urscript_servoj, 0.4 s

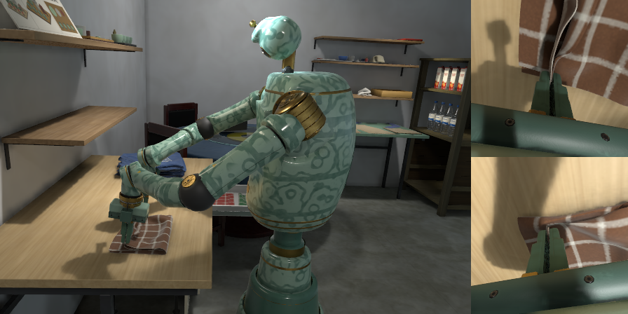R joints 65 21 -84 74 83 -86 -9, 529 -110 843, 15 1 -99, -99 0 -15, 3. L joints 55 16 -67 72 75 -98 -11, 530 103 843, 14 -1 -99, -99 -1 -14, 3. Torso joints 389. Base. Camera 242 1127 1397, -4 -96 -26, -100 3 5
servoj([1.1414, 0.3603, -1.4741, 1.2875, 1.4488, -1.5001, -0.1526]) # right
rq_move(247) # right
servoj([0.9667, 0.2852, -1.1617, 1.2553, 1.3172, -1.7094, -0.1845]) # left
rq_move(248) # left
set_torso([0.389])
set_base([0.000, 0.000, 0.0000])

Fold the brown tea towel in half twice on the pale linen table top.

servoj([1.1437, 0.2895, -1.4492, 1.1111, 1.5170, -1.4974, -0.2763]) # right
rq_move(249) # right
servoj([0.9963, 0.2172, -1.1475, 1.0833, 1.3532, -1.6917, -0.2853]) # left
rq_move(250) # left
